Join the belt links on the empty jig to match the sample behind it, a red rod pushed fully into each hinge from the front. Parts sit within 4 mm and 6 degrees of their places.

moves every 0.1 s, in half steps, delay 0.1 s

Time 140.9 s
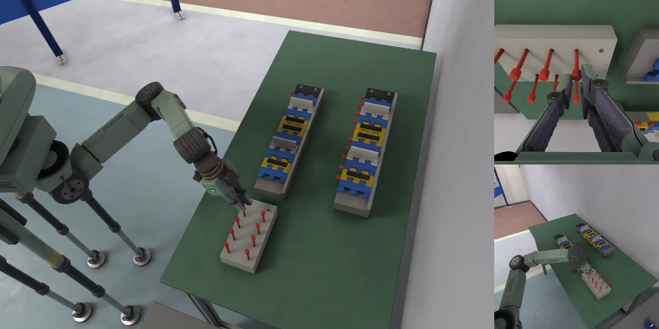C555 R475731379539591484537500593011e408707462

hold
R500500500500500500496
R500500500500500500504
hold
hold
hold
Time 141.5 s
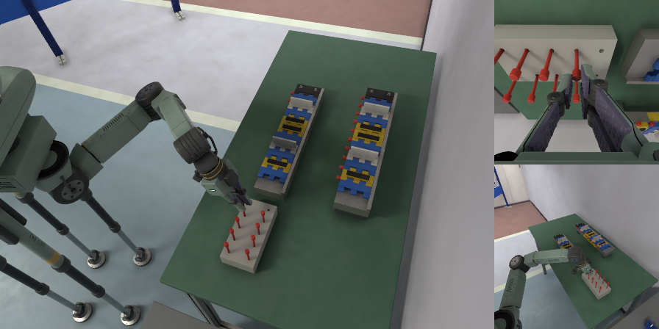C555 R475731379539591484537500593010e408707462

hold
R500482500
R500460500
R500428500500498500500
R500408504500496500500
R501412522492484498500
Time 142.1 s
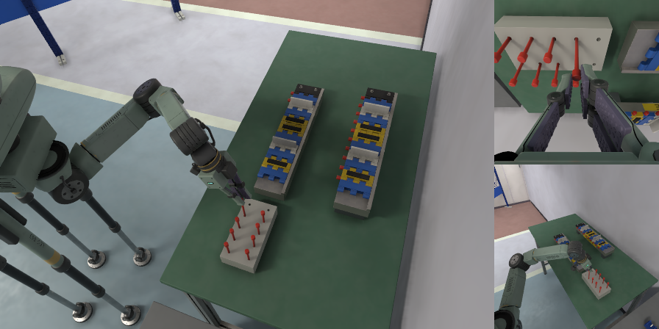C555 R475719379539591484536501593010e408702460

R503436546483468499500
R507472576470450497500e461518546
R508498596461436498500
R510514608455430497500
R510516608453432498500
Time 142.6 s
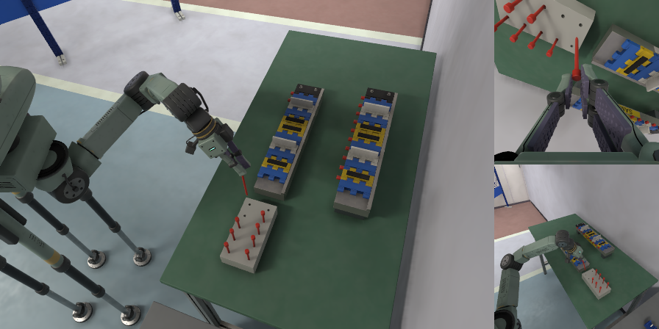C555 R477709398548585481495524597010e400701468

R509518605452434500500
R509518605448434502500
R510520608446436502500e441576537
R509522605445438501500e445578528
R508526607441440504500
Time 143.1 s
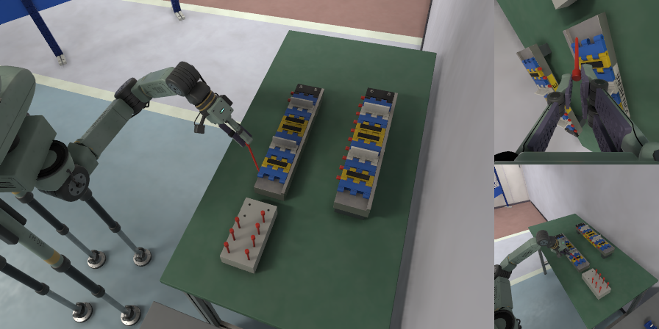C555 R479714427561575475445563554010e382719482

R508526607441442504500
R510528608438442505500
R510532608438446506500
R509538605436450506500
R509544605434450505500
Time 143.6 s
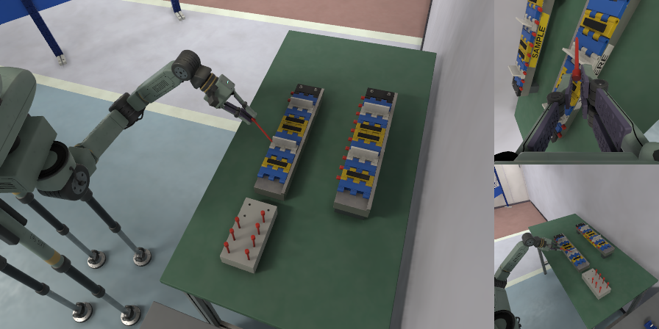C555 R482722456572563471431569478010e369738486

R508556607433452507500
R508566607430454507500
R508568603432458508500
R507568600434462509500
R507562580444470507500
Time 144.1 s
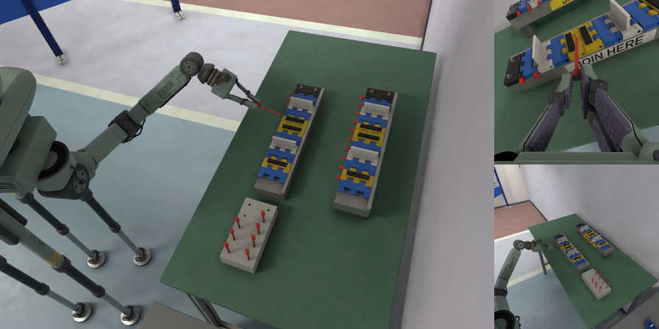C555 R484738485581548467450528418010e362756483

R505554560458478505500
R504540539472486503500
R502522519488492501500
R499510506497496501500
hold
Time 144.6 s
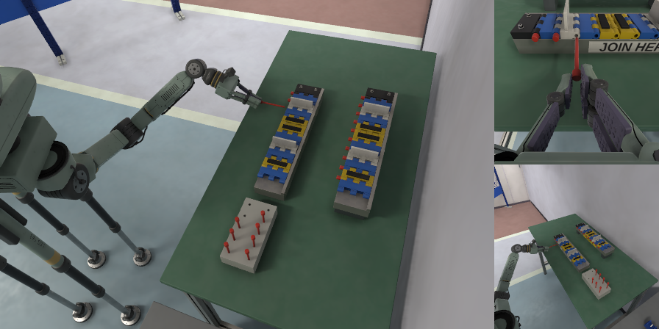C555 R485750497585541467463500407010e361763479

R500500500
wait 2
R503500499498500499500
R506500496
R511500494
R514500493
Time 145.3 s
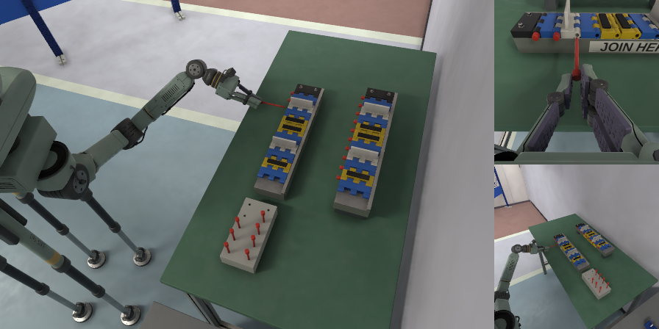C555 R486750497585541467463500407010e362763479

R519500491
R527500490498500499500
R537500486
R545500483
R551500480
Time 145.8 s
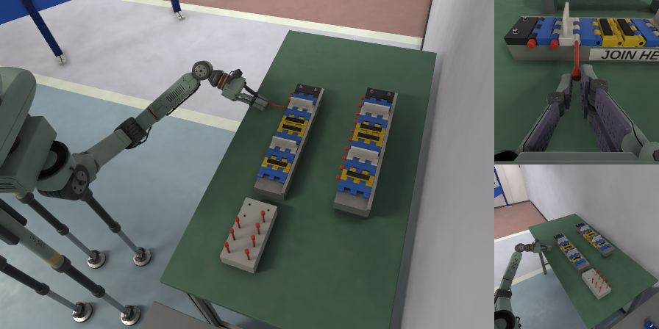C555 R493750494585540466463499407010e366762479

R551500480
R549500481
R546500482
R533498486
R517500492
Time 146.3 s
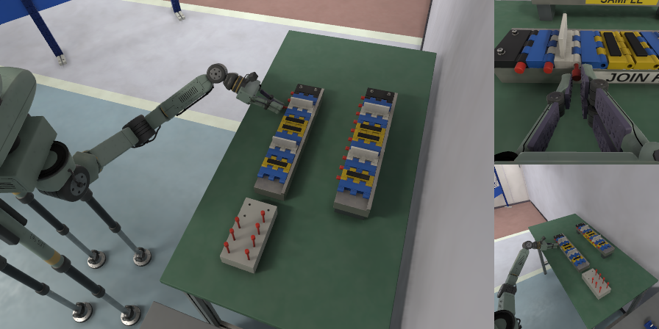C555 R506750489585540466463499407010e376758477

R507500499
R503500499
hold
hold
hold
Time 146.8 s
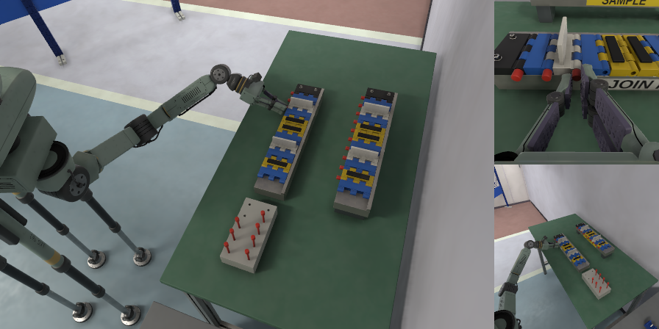C555 R508750488585540466463499407010e378757477

R500500500500500500511
hold
hold
hold
hold
hold
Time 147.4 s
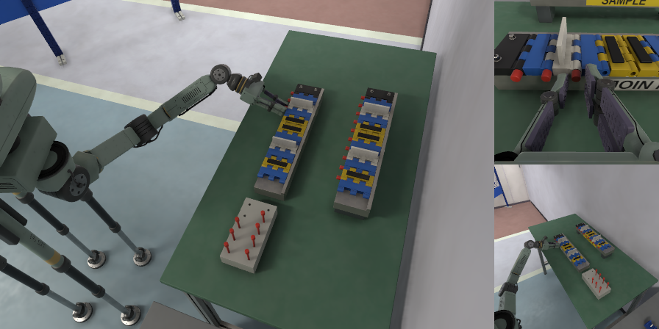C555 R508750488585540466463499407022e378757477

hold
R489496504
R478488505502500501500
R468478498509504500500
R464470483521510498500
R470462455539520496500e483492508
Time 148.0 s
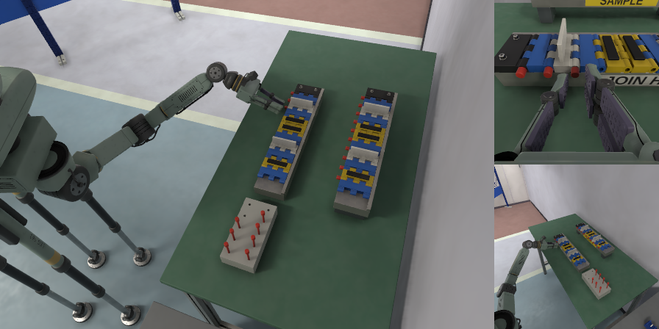C555 R504747488585541467463502407022e375757478

R482458425556528493500
R489458405565536493500
R491458396570542493500
R490456392570544493500
R491458390571548493500
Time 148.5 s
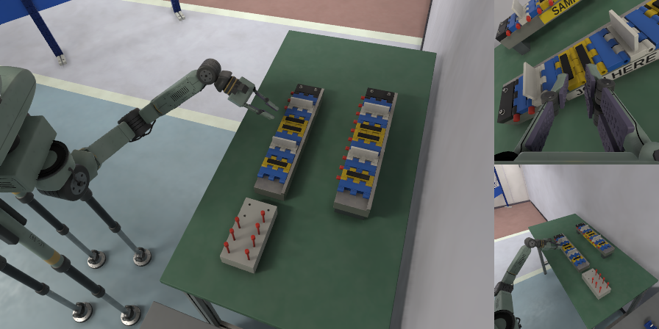C555 R499736469579553469442547434022e373751481

R490462394569550494500
R491466395565552493500
R490474392564554494500
R491482395562554495500
R491488395559558496500
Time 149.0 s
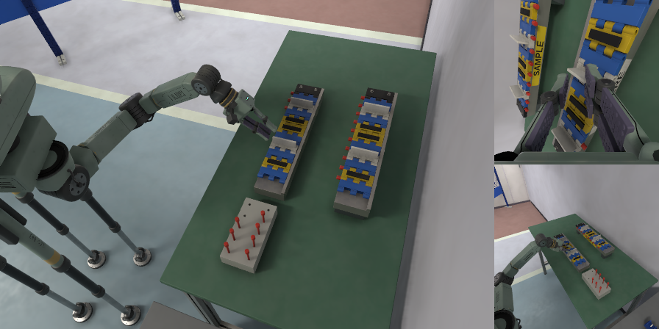C555 R496727439569567473432573507022e381734482

R490490394558560498500
R490494394556560497500e557440467
R490494392554562498500e561448460
R490496392553566500500
R490498392551568499500
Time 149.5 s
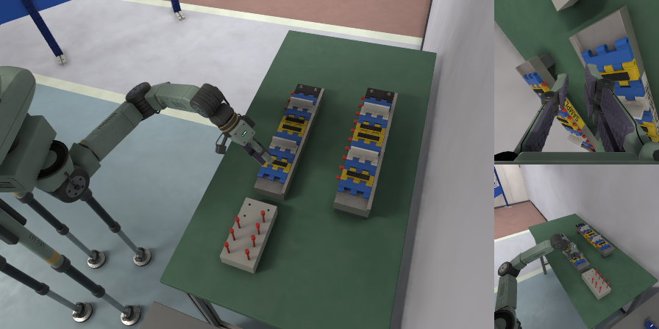C555 R493724410557579477459551575022e395717475

R490500394548570500500
R491500396546568501500
R492500404540564503500
R491500419532556502500
R494500442522540501500
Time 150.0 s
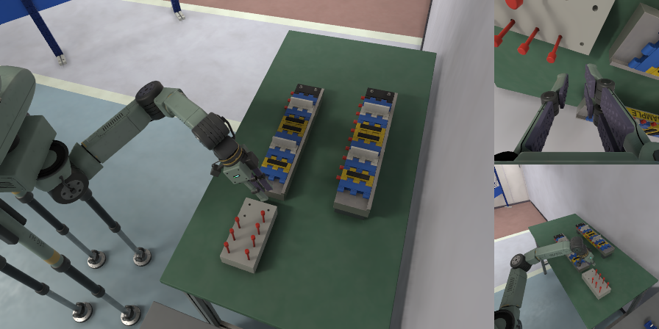C555 R490724382544588483516511598022e411703458

R497500468513522501500
R500500487
R500500496500504500500
R500500500
R500500500500500500500
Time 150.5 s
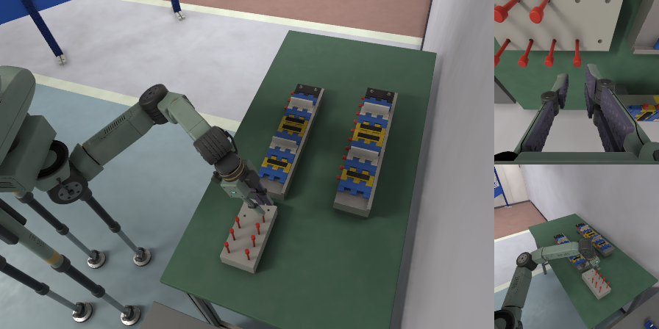C555 R489724373539591484537500593022e415700451

R500502500
R500506500
R500512500
R500522500
R500528500
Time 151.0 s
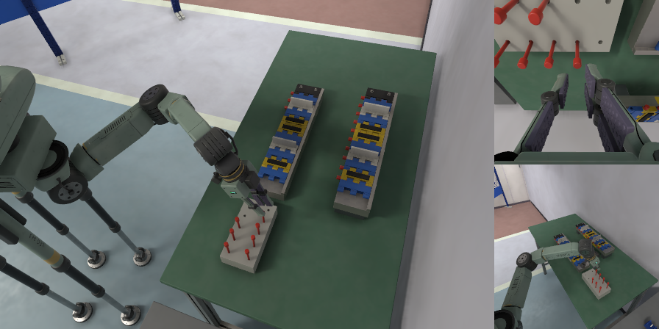C555 R489725373539591485537500593022e415701452

R502524501
R501514503
R499508502
hold
hold
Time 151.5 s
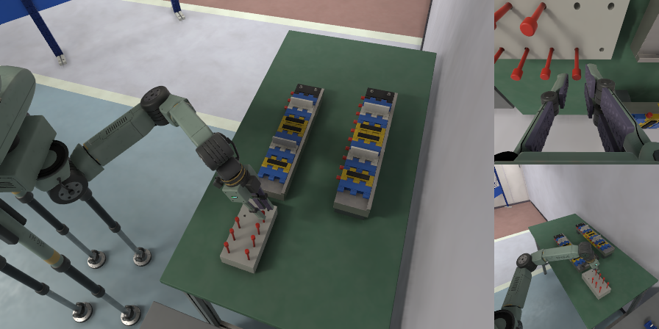C555 R489730373539591484537500593022e415704453

R500500500500500500486
hold
hold
hold
hold
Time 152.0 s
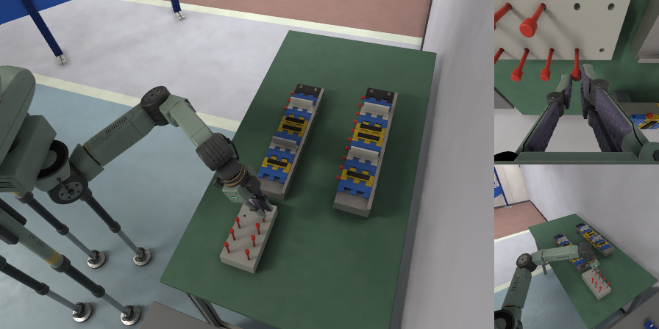C555 R489731373539591485537500593011e415704453

hold
R500498500500500500496
R500498500500500500504
hold
hold
hold
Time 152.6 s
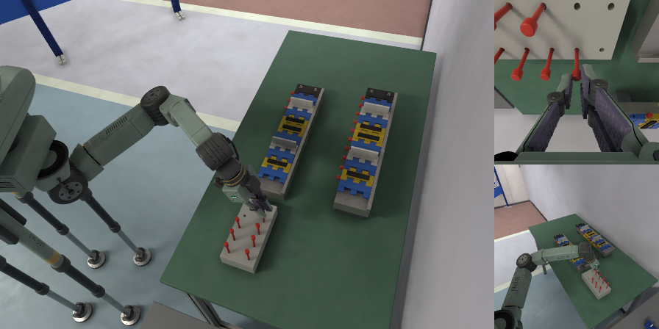C555 R489730373539591484537500593010e415704453

hold
R500484500e503498495
R500462500
R500430500500498500500
R500406504498496499500
R496412522492484498500
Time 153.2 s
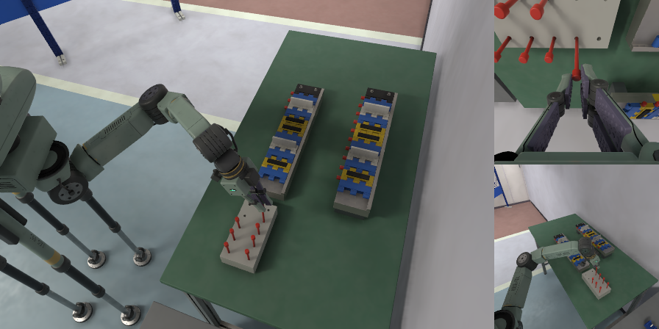C555 R489719374539591485536500593010e415700451

R497438545483468499500
R497472573470450497500
R495500592461438498500
R494514603454432499500e443554581
R493518607452430500500e438562577
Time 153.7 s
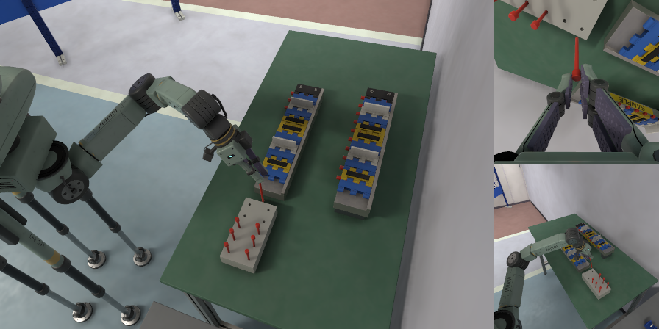C555 R488709391548585481496524597010e407697460

R493520607449432501500
R493520605448434502500
R493522607446434503500
R492524604444436503500
R493526605441440504500
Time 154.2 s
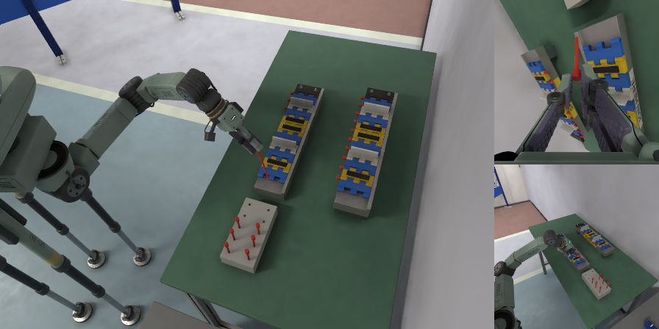C555 R486715420561575476444563554010e389714479

R493526605439442503500
R493530605438444505500e441584517
R492532604438446506500
R493536605435446507500
R492540602433450507500
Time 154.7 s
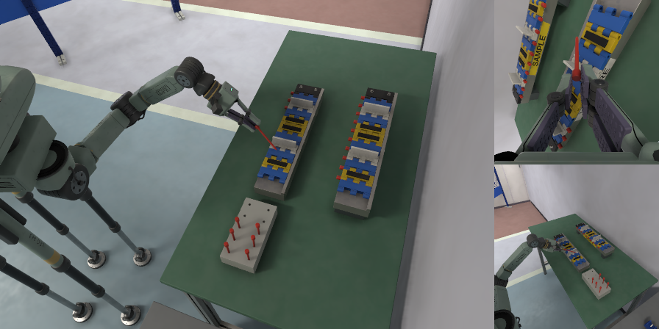C555 R484722449572562471431569478010e371736485

R492550604433452507500
R492558602432456508500
R493566600430460507500
R493572596432462508500
R494568579444470507500
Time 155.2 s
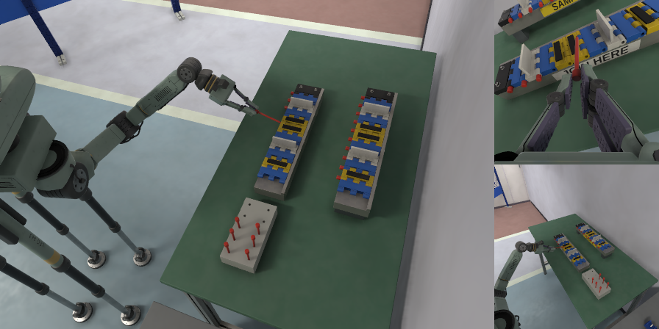C555 R483738477581548467450527418010e360757482

R495556559460478506500
R498540539474486503500
R500524520488492503500
R500512504
R500504500500500500500
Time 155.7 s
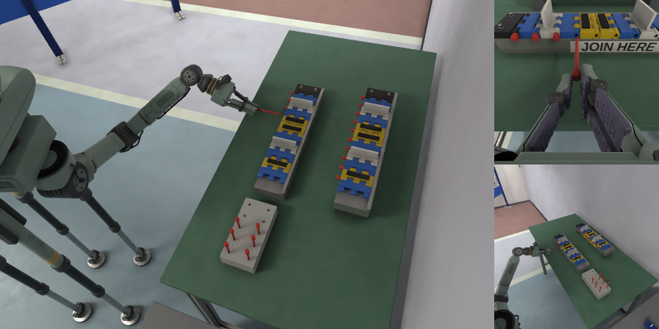C555 R482749488585541466463500407010e356767478

hold
hold
R503498499
R505498498499500502500
R509500495497498503500
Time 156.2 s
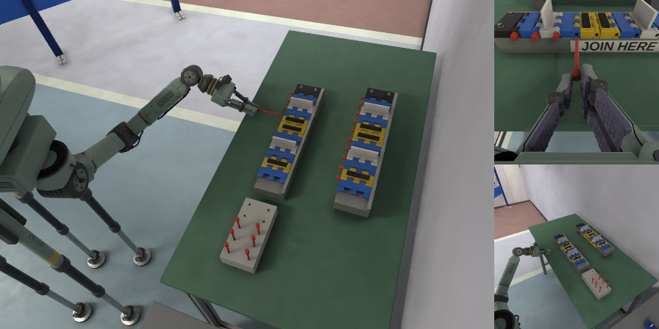C555 R482750488585542466463500407010e356767478

R514500493
R522498490
R527498490
R537500486
R546502482
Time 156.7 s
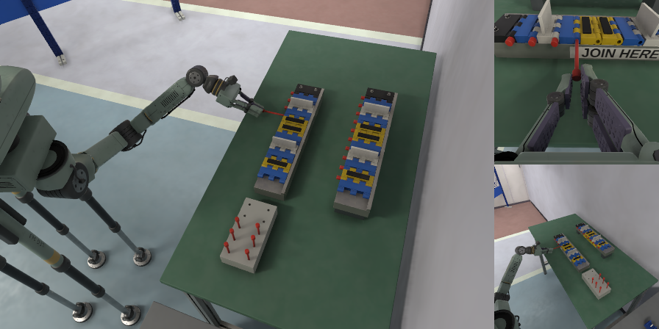C555 R488749486584542466464498407010e360765478

R551500480
R550500481
R549500481
R546500482
R532500488
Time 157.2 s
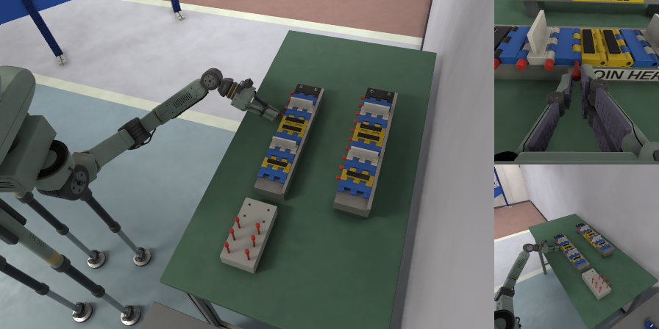C555 R501750480584542466463498407010e370761477

R519500493
R508500497
hold
hold
R501500498
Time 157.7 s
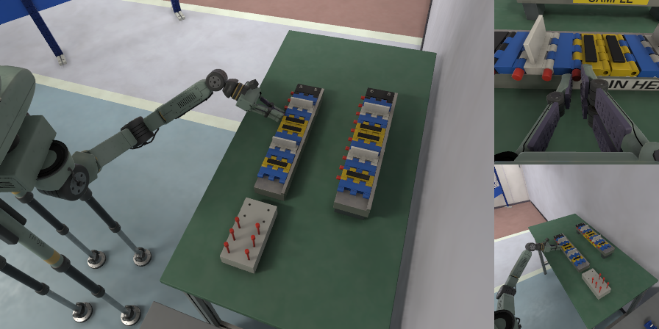C555 R505749479584542467464499407010e373760477

R498500499500500500511
hold
hold
hold
hold
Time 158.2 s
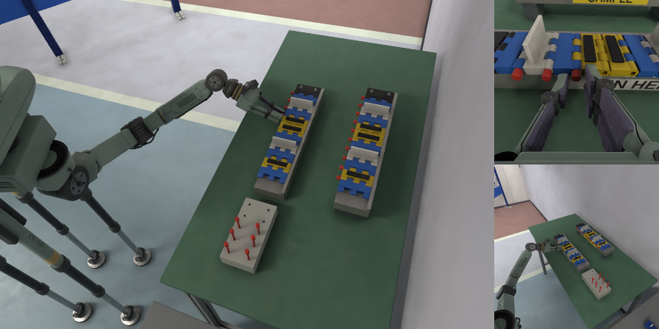C555 R505749479584542467464499407021e373760477

hold
R489496504
R480488506502500501500
R467480500509504500500
R458472485521510497500
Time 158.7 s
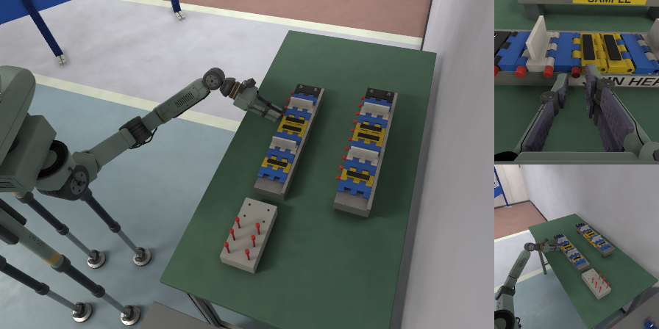C555 R502748480584543467464500407022e372760478

R464470455540520494500
R473468426556530493500
R477468406567538493500e503472512
R476470399571544493500e509464513
R478472400570546493500e513454515
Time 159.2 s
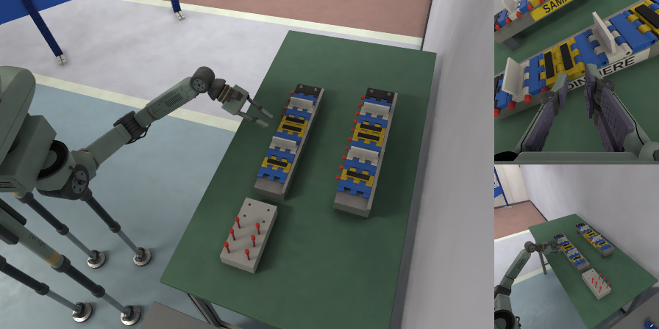C555 R493740463579553469444542429022e367756481

R478472395570548493500
R477472397567550493500
R477474397564554494500
R478478400562554495500
R479480398562556495500
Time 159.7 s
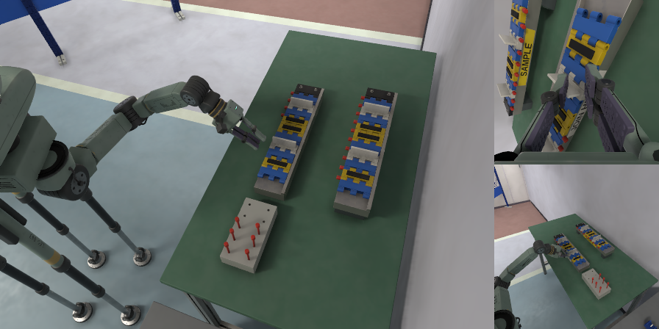C555 R486732435570566472431572499022e372741484

R479480398561558497500
R476482399558560498500
R476484399556562497500
R477486397554564498500
R479488398551566499500e563440459
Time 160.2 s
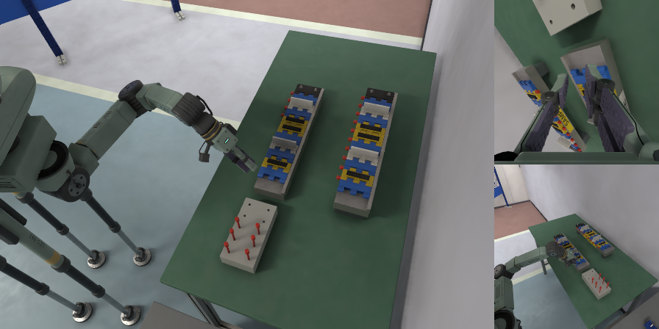C555 R480727407558578478454554570022e386720481

R478490400550568501500e564444452
R477490401546566501500e564444443
R477490401544568500500e562448438
R480492409539564501500
R483494422532556502500
